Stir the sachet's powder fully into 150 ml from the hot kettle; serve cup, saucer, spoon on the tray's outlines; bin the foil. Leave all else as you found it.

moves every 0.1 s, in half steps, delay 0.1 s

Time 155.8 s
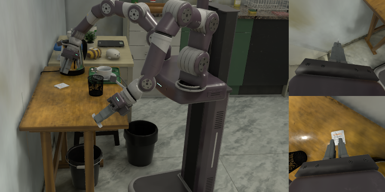C525 R393674697468587462424501565014e461580696 L462654526423562485526553581000e534558557

hold
hold
hold
hold
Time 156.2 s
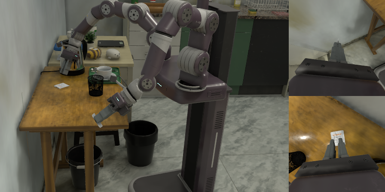C525 R393675697468587462424500565014e461581696 L462654526423562485526553581000e534558557

R502498500
hold
R502498500
hold
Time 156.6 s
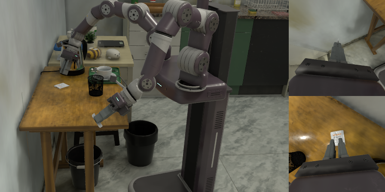C525 R393675697468587462424501565014e461581696 L462654526423562485526553581000e534558557

hold
R495514493500500502540
R490534488500502502540
R487550483500502500540
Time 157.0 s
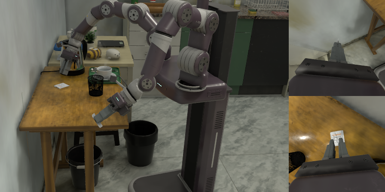C525 R393676697467587462424500565031e460582696 L462654526423562485526553581000e534558557

R485554483500502500531
R488544486
R494532489
R497522493
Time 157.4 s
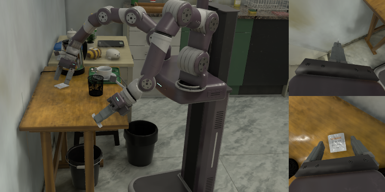C525 R389687693467587462425501566085e457591695 L462654526423562485527553581000e534558557

R498514498
R500508498
hold
hold
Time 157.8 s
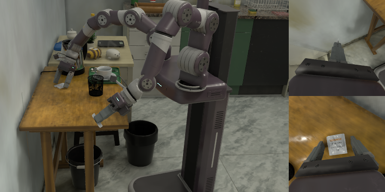C525 R389691692467587462425500567085e456594694 L462654526423562485526553581000e534558557

hold
R502500498500500500470
hold
R502498498
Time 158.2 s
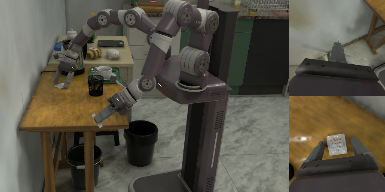C525 R389691692466587463426499567065e456594694 L462654526423562485526553581000e534558557

hold
R502498498
R502496498
R502482498 L502490500
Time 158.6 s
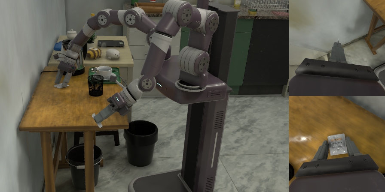C525 R389691692467587463425500567056e456594694 L462654526423562485526553581000e534558557

R502462498e502490498 L502482500e500484500
R502432500e509492496 L504476499e498476498
R504404501e520490493 L502470498e500472500
R511388498502500500497e528486489 L502460498e505466505
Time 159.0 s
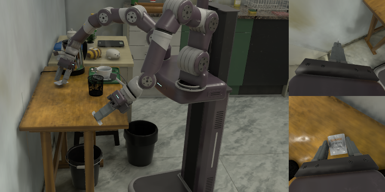C525 R389684692467586462425500566056e458590693 L462651526423562485526553581000e534555557

R520386493502500500496e531488485 L502452498e509460508
R534390490500500500508e531492485 L502448498e512460510
R549396487500500500490e535494488 L502448500e514462513
R562402483e537496486 L502448500e514462513
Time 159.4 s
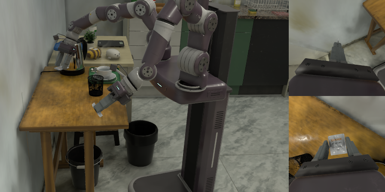C525 R392661691467587462425500566054e470585688 L462642526423562485526553581000e536547559

R552430485 L502462498
R528468493500502502503
R509494498 L500498500
hold
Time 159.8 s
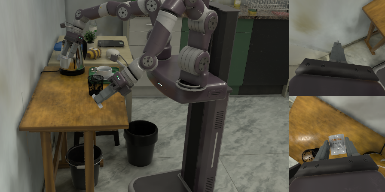C525 R401646689466586463426499567053e482582684 L463634526423562485526553581000e538542561

R500500500500498498500
hold
hold
hold
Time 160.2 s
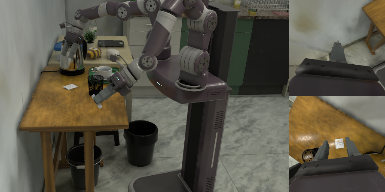C525 R401647689467587462425500566054e482582684 L462634526423562485526553581000e538542561

hold
hold
hold
hold
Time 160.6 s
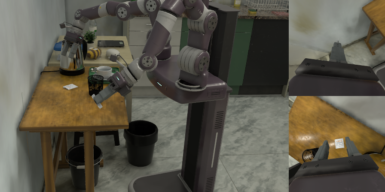C525 R401647689467587462425500566054e482582684 L462634526423562485526553581000e538542561

hold
hold
hold
hold
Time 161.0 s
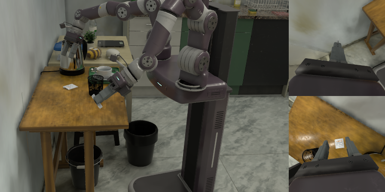C525 R401647689467587462425500566054e482582684 L462634526423562485526553581000e538542561

hold
R504526501505500497528e492500501
R504556501510500492500e482506499 Le498498498
R504584501512502488500
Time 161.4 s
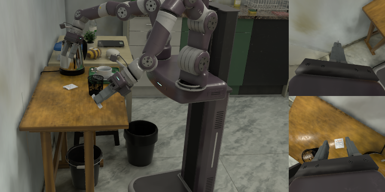C525 R401651689469588464425500566074e480582684 L462634526423562485526553581000e538542561

R506600503515502486500
R506608503517502485500
R506606503519502487500e464538495 Le502500500
R506598503516502489500
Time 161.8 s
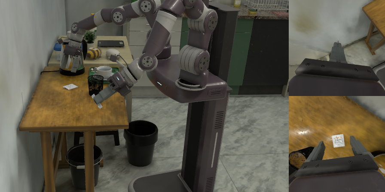C525 R402669690477593473426501567082e475588684 L462634526423562485526553581000e538542561

R504584501512502490500
R502562498507502493500
R500540498504500499500
R500524500
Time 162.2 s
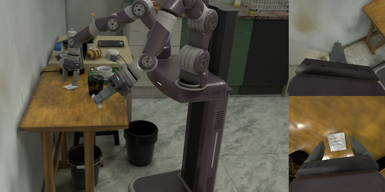C525 R402688690484597481427501568082e468597683 L462634526423562485526553581000e538542561

R500516500
R502508498
hold
hold
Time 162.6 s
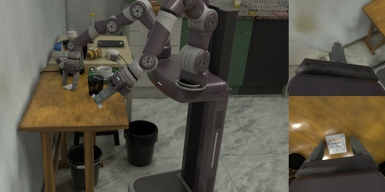C525 R402692690483597482426500568082e468599683 L463634526423562485526553581000e538542561

R500502498500500500472
R500504498
R502504498
hold
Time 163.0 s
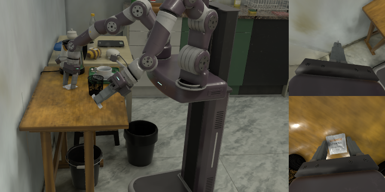C525 R401692690483597483427499568059e468599683 L462634526423562485526553581000e538542561

hold
R504502499
R504488499 L502496500
R504466499 L502492500
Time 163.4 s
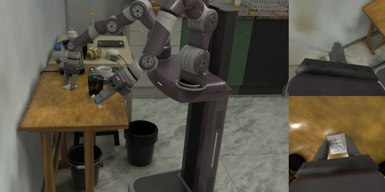C525 R402692690483597483426499568056e468599683 L462634526423562485526553581000e538542561

R502434498 L502488500
R504410499 L504486499
R504398499 L504486499
R509396498 L502488498
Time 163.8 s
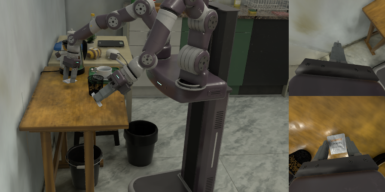C525 R402680690483597483426499568055e470591682 L462632526423562485526553581000e539541562

R515396495 L502488500
R523396494 L502486500
R532398492 L502484500
R538400491 L502482500
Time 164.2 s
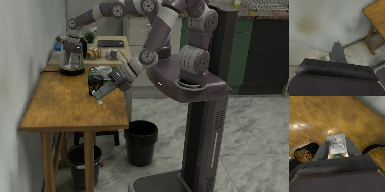C525 R404658689483597483426499568055e476577680 L462630526423562485526553581000e540539563

R542400492 L502480498
R542402492 L502478498
R536416492 L504482501
R528436493 L502486500
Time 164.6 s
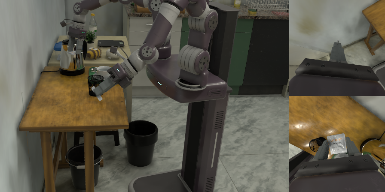C525 R412638688482597482426499568055e484558678 L462626526423562485526553581000e542538564

R517464497 L500492500
Re500484500 Le486482487
hold
hold
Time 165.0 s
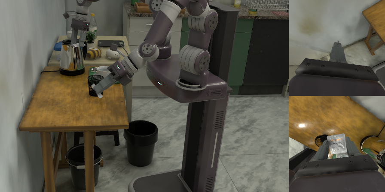C525 R416630687483597482426500568055e488550677 L462624526423562485526553581000e541535564

hold
L504498501
hold
hold
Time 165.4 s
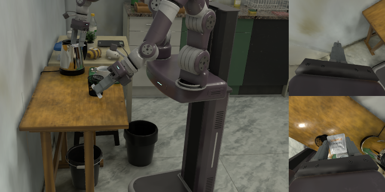C525 R416630687483597482426500568055e487549677 L462624526423562485526553581000e541535563

L502498500
hold
hold
hold
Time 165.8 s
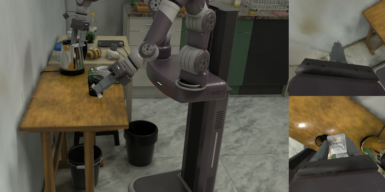C525 R416630687483597482426500568055e487549677 L462624526423562485526553581000e541535564

B500499498
B499497492
R502498500 L502498502 B499493484
B498488475
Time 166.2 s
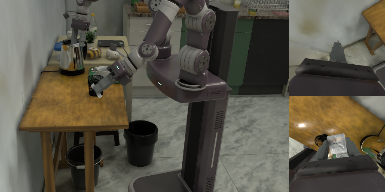C525 R416630688483597483427500568055e487549679 L461624527423562485527553581000e540535564

B498484467
B497481459
B496478452
B495474444
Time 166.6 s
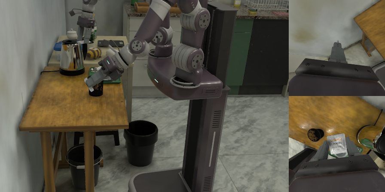C525 R423630711481597485435500576055e494548696 L450624546422562494536553577000e531535575

B494471438
B494469433
B493467428
B493465423
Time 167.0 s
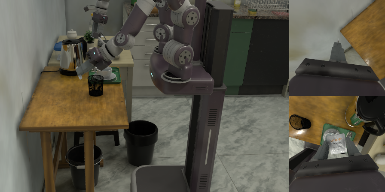C525 R440630747479597488450500587055e507548719 L435624579422562509550553569000e521535594

B492463420
B492462418
B491462417
B491462415
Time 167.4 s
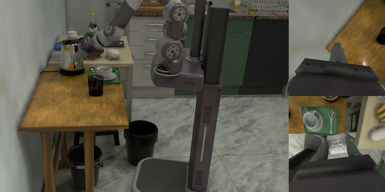C525 R470630787477597494473500596055e530548744 L426624625426562527565553555000e513535619

B492462417
B492462417
B492464420
Re495490507 B492465422
